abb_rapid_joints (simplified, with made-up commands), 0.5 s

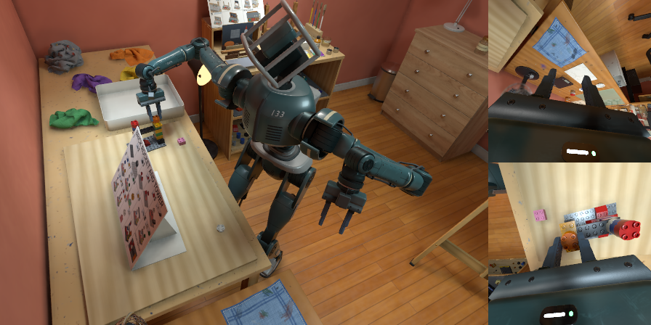R joints 83 115 -85 116 -76 84 -74, 248 -488 155, 6 21 -97, 96 -28 0, 30. L joints 123 107 -88 139 -91 99 -136, 305 413 283, 46 11 -88, -25 97 0, 50. Torso joints 380. Base. Camera 899 509 1037, -57 -42 -71, -65 76 7
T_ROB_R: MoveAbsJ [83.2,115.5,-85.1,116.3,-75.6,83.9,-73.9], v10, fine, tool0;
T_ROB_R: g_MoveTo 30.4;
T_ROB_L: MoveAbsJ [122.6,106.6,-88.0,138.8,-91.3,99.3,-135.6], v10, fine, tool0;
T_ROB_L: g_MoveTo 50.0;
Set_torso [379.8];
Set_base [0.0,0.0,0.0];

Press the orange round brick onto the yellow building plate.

T_ROB_R: MoveAbsJ [82.3,115.3,-87.0,116.2,-76.4,81.7,-74.3], v20, fine, tool0;
T_ROB_R: g_MoveTo 0.4;
T_ROB_L: MoveAbsJ [122.6,106.4,-88.0,138.8,-91.2,99.4,-135.4], v10, fine, tool0;
Set_base [0.0,0.3,0.0];
